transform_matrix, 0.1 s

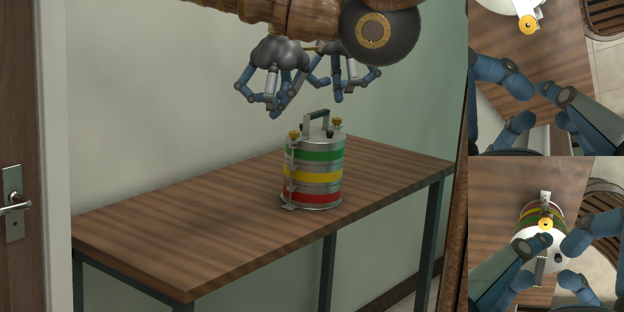R 473 -305 252, -1 0 -100, -78 63 0, 14, tips 0 0 178, 34 0 132, 0 34 132, -35 0 132. L 481 -55 252, 0 0 -100, -92 -40 0, 5, tips 0 -7 174, 31 0 135, 0 -32 136, -31 0 135. Camera -506 1327 711, 59 -74 -32, -77 -63 4
right matrix: -0.631 -0.776 -0.006 0.473 -0.776 0.631 -0.001 -0.305 0.005 0.004 -1.000 0.252; gripper: 0.014; thumb: 0.000 0.000 0.178; index: 0.034 0.000 0.132; middle: 0.000 0.034 0.132; ring: -0.035 0.000 0.132
left matrix: 0.399 -0.917 0.000 0.481 -0.917 -0.399 0.001 -0.055 -0.001 -0.001 -1.000 0.252; gripper: 0.005; thumb: 0.000 -0.007 0.174; index: 0.031 0.000 0.135; middle: 0.000 -0.032 0.136; ring: -0.031 0.000 0.135

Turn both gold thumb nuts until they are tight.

right matrix: -0.631 -0.776 -0.006 0.473 -0.776 0.631 -0.001 -0.305 0.004 0.004 -1.000 0.252; thumb: 0.000 0.000 0.179; index: 0.035 0.000 0.132; middle: 0.000 0.034 0.133; ring: -0.035 0.000 0.133
left gripper: 0.014; thumb: 0.000 0.000 0.178; index: 0.035 0.000 0.133; middle: 0.000 -0.033 0.133; ring: -0.035 0.000 0.132
